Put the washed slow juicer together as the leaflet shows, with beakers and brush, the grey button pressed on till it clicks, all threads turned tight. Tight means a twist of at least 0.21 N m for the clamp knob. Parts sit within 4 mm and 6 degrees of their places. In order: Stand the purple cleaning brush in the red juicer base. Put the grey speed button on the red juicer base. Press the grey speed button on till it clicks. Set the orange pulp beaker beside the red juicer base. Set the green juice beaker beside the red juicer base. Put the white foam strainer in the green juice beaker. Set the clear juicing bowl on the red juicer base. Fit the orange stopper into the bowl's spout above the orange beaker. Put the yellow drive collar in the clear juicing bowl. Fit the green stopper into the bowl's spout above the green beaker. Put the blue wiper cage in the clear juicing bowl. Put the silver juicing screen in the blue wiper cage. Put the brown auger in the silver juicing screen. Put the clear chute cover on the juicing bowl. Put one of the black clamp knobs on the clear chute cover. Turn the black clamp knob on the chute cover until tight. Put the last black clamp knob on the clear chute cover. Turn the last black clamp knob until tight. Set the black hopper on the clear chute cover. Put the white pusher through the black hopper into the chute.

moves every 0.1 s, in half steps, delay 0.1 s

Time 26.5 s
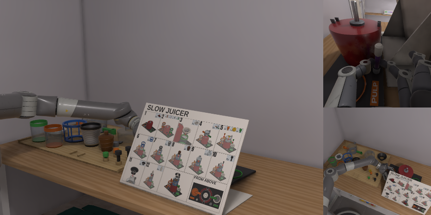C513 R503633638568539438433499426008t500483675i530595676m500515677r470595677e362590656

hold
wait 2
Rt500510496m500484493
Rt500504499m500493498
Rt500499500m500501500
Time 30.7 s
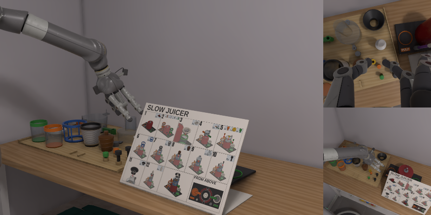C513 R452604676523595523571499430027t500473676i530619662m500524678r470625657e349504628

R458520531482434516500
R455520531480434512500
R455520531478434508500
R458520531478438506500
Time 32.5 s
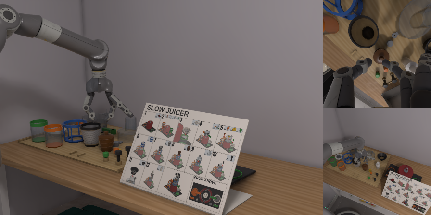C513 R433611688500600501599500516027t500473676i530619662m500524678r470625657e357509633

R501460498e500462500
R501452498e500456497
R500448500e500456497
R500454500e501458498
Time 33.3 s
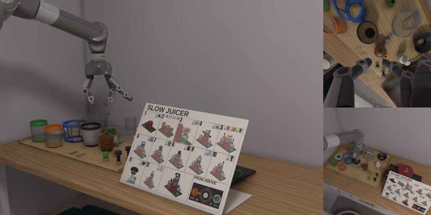C513 R433592688500600501599500516027t500473676i530619662m500524678r470625657e357491633

R500464500e500462500
R500462500e500462500
R501462498e500462500
R501462498e500462500
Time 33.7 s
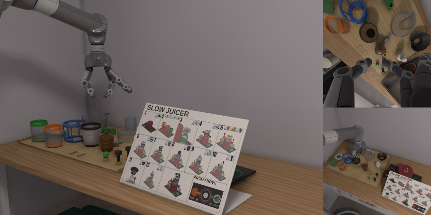C513 R433584688500600501599500516027t500473676i530619662m500524678r470625657e357482633

R500464500e500462500
R500462500e500462500
R500462500e500462500
R500462500e500462500
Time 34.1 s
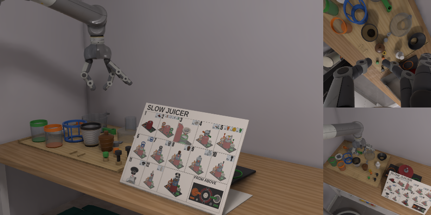C513 R433576688500600501599500516027t500473676i530619662m500524678r470625657e357474633

R500464500e499462502
R500468500e500462503
R500478500e500470503
Re500486503
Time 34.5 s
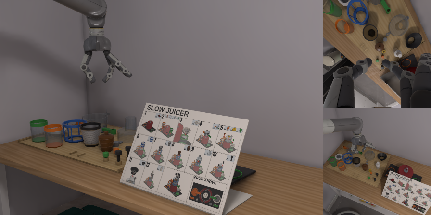C513 R433568689500600501599500516027t500473676i530619662m500524678r470625657e357466633

hold
hold
hold
hold
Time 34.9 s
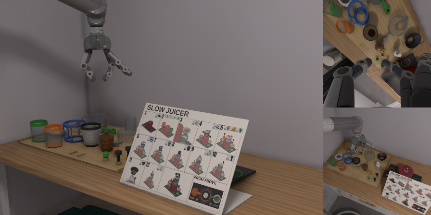C513 R433568688500600501599500516027t500473676i530619662m500524678r470625657e357466634

hold
B500500495
B500500484
B500500471
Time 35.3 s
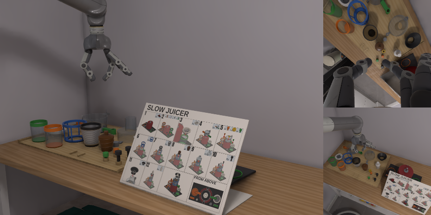C513 R434568688500600501599500515027t500473676i530619662m500524678r470625657e359466633

R505500496 B500500460
B500500450
B500500441
R501498498 B500500434
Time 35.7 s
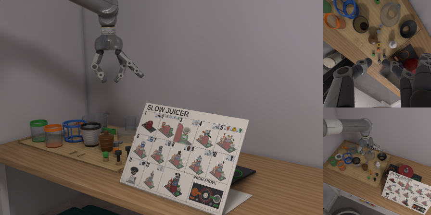C513 R451568672500600501600500502027t500473676i530619662m500524678r470625657e371466628

B500500428
B500500425
R501500498 B500500424
B500500425
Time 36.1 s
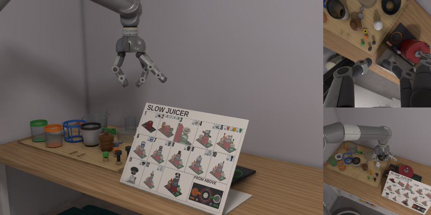C513 R475568642500600501598500479027t500473676i530619662m500524678r470625657e387466616

B500500427
B500500432
B500500439
R498498502 B500500447
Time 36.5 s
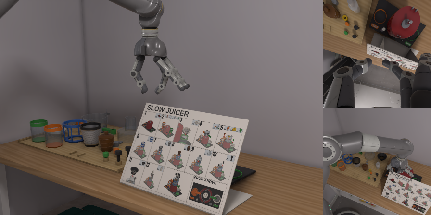C513 R491568608500600501591500459027t500473676i530619662m500524678r470625657e399466603

B500500456
B500500467
R498500502 B500500479
hold
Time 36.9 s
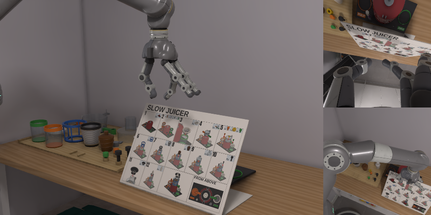C513 R497568587500600501585500447027t500473676i530619662m500524678r470625657e404466595

R498500504 B506500499
R500500504498500500500 B519500501
B533500501
B544500501
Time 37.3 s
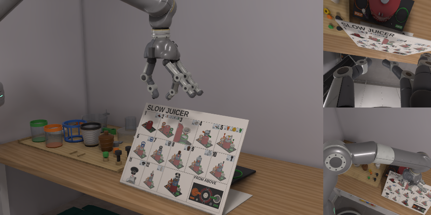C513 R501567588501600500585499447027t500473676i530619662m500524678r470625657e411466596

B552500501
B558500501
B559500501
B557500501
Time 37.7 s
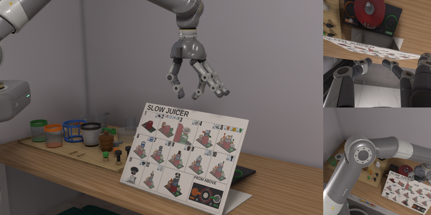C513 R526568589500600500585500447027t500473676i530619662m500524678r470625657e436466597

B552500501
B543500501
B531500500
B517500500
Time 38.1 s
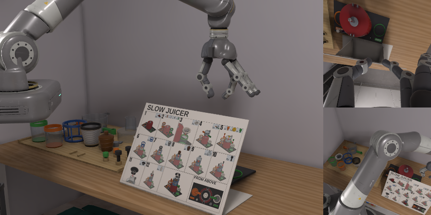C513 R549568591500600500585500448027t500473676i530619662m500524678r470625657e455466598

B505500504
B499500517
B499500534
R498500506 B500500550
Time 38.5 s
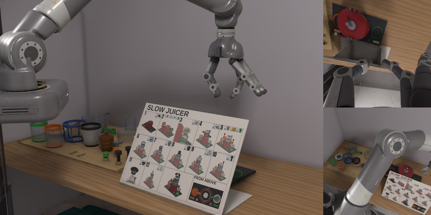C513 R548568596500600501587500450027t500473676i530619662m500524678r470625657e454466602

B500500558
B500500559
B500500551
B500500537
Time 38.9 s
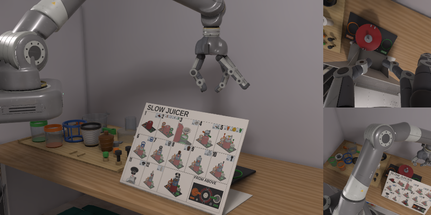C513 R537568627500600500595500468027t500473676i530619662m500524678r470625657e444466614

B500500519
R503500496
R503500495
hold
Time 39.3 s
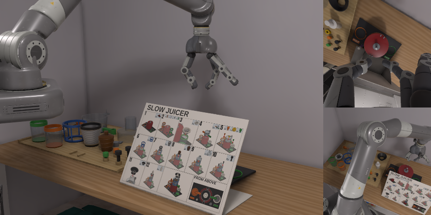C513 R534568632500600500596500471027t500473676i530619662m500524678r470625657e443466616

hold
hold
R500512500t500498500m500502500
R498528500
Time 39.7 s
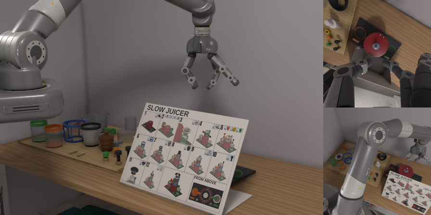C513 R535568632500600500596500471027t500473676i530619662m500524678r470625657e443466616

R498554502
R498576502
R495594503
R495602503
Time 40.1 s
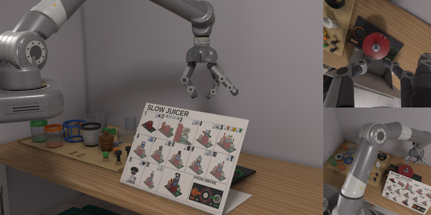C513 R534584632500600500596500471031t500472676i530619662m500526678r470625657e446472619

R496592501
R498576502
R498556500e511530515
R498544500
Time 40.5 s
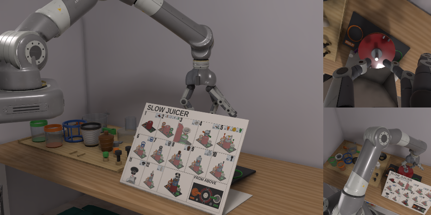C513 R533601633500600500596500471031t500472676i530619662m500526678r470625657e451480622

R500534502
R500528500500498500500
R500516498
hold
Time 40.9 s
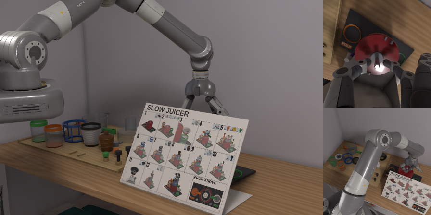C513 R533608633500600500596500472031t500472676i530619662m500526678r470625657e452484623

hold
R500500500
hold
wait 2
Rt500508500m500492500
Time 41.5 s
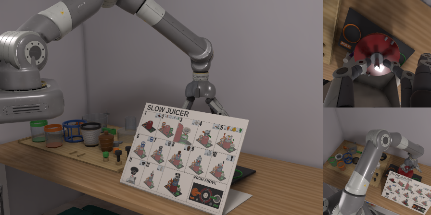C513 R533608633500600500596500472031t500472676i530619662m500526678r470625657e452484623

Rt500512500m500489500
Rm500488500
Rt500505498i500505496m500492497r500498502
Rt500499500i500506495m500498500r500499500
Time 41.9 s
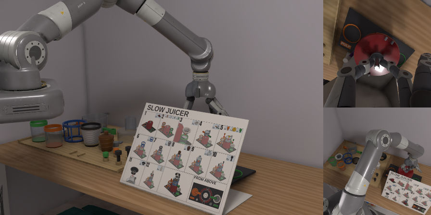C513 R533608633500600500596500472011t500481676i530619662m500516678r470625657e452484623

Rt500506498i500504496m500492497r500498501
Rt500514495i500499500m500480492r500496503
Rt500522490i500494505m500469484r500496504
Rt500522490i500492506m500468483r500495504
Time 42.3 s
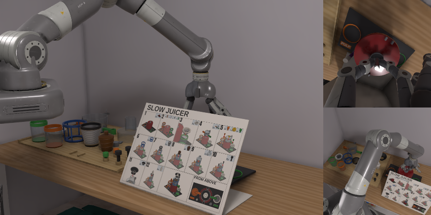C513 R533608633500600500596500472007t500483675i530620661m500513677r470616664e452484623

Ri500492506m500470484r500495504
Rt500520491i500492506m500472485r500494504
Rt500519492i500492505m500473486r500495504
Rt500518492i500492505m500473487r500496503
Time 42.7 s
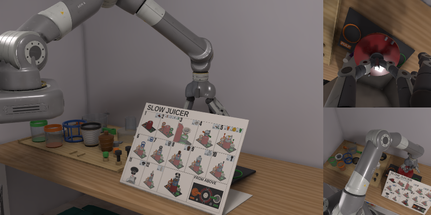C513 R533608633500600500596500472007t500483675i530611668m500514677r470610669e452484624

Ri500492505m500474487r500495503
R500498500t500517493i500492505r500497502
Ri500492505m500475488
R500496500i500493503r500498501
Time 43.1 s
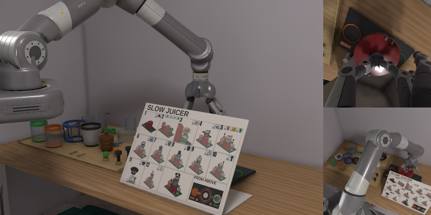C513 R533608633500600500596500472007t500483675i530601674m500514677r470607671e452484624

Rr500499501
Ri500497501m500476488
Rt500516493i500497501r500499501
Ri500498501m500477489r500501499
R504498501
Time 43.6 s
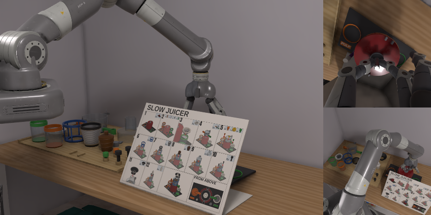C513 R533608633500600500596500472007t500483675i530595676m500514677r470606672e452484623

R510496500r500502498
R514496501500498500500
R518498502t500516493m500479490
R520498502500498498500
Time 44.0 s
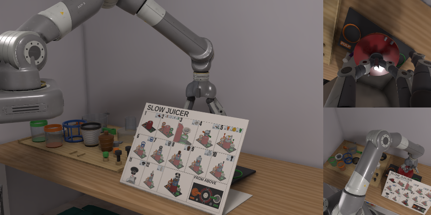C513 R534608633499600500596501472007t500481676i530595676m500512677r470602674e453485623

R522496503
R526498504m500480490
R502500502
R498500502500500498500t500522492
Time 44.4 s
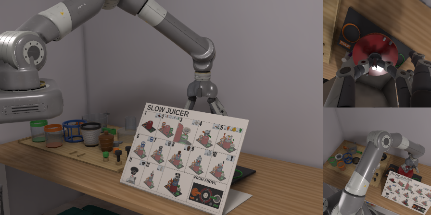C513 R535608632499600500596501473007t500476676i530595676m500508676r470602674e454484623

Rm500481490
hold
Rt500519492m500480489
hold
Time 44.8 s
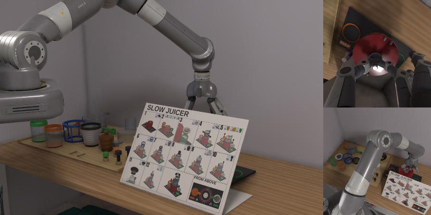C513 R534608632500600500596500473007t500478676i530595676m500509676r470602674e453484623

R505498503
R510498500500498500500t500518493m500481490
R515498499
R517498498
R521498496t500521492m500480489
